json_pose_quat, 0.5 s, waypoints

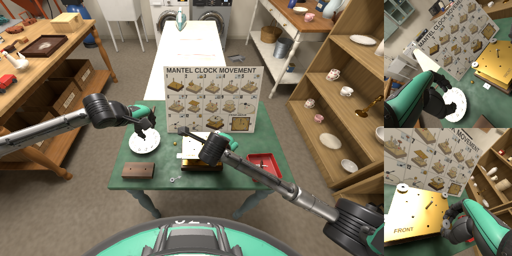R 368 -90 968, 1 2 -100, 84 -54 0, 18, tips 16 29 124, 24 62 125, 6 61 125, -10 43 56, -22 42 51. L 427 163 1032, 1 0 -100, -94 33 -1, 34, tips 15 -22 125, 23 -71 126, 6 -71 125, -10 -40 66, -22 -39 59. Base. Head 0 52. Camera 76 1 1488, 62 0 -78, 0 -100 0
{"right": {"position": [0.368, -0.090, 0.968], "rotation": [0.006, -0.879, -0.478, -0.008], "gripper": 0.018, "thumb": [0.016, 0.029, 0.124], "index": [0.024, 0.062, 0.125], "middle": [0.006, 0.061, 0.125], "ring": [-0.010, 0.043, 0.056], "little": [-0.022, 0.042, 0.051]}, "left": {"position": [0.427, 0.163, 1.032], "rotation": [0.005, -0.577, 0.817, 0.000], "gripper": 0.034, "thumb": [0.015, -0.022, 0.125], "index": [0.023, -0.071, 0.126], "middle": [0.006, -0.071, 0.125], "ring": [-0.010, -0.040, 0.066], "little": [-0.022, -0.039, 0.059]}, "base": [0.000, 0.000, 0.000], "head": [0.002, 0.899]}

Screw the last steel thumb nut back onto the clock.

{"right": {"position": [0.369, -0.091, 0.968], "rotation": [0.001, -0.791, -0.612, -0.003], "gripper": 0.023, "thumb": [0.017, 0.026, 0.125], "index": [0.024, 0.067, 0.125], "middle": [0.006, 0.065, 0.125]}, "left": {"position": [0.427, 0.162, 1.031], "little": [-0.021, -0.039, 0.059]}, "head": [0.000, 0.898]}
